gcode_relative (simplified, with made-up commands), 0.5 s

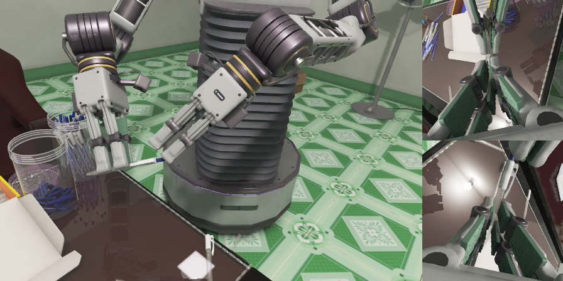R 668 -324 147, 63 24 -74, 78 -26 57, 8. L 676 -235 185, 13 -69 -71, -91 20 -37, 5. Camera 1089 -210 440, -86 9 -51, 6 100 7

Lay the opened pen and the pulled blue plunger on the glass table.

T1 G91 G1 X0.1 Y0.1 Z0.0 A0.0 B0.0 C0.0 S0.3
T2 G91 G1 X2.1 Y25.1 Z7.6 A0.0 B0.0 C0.0 S0.0
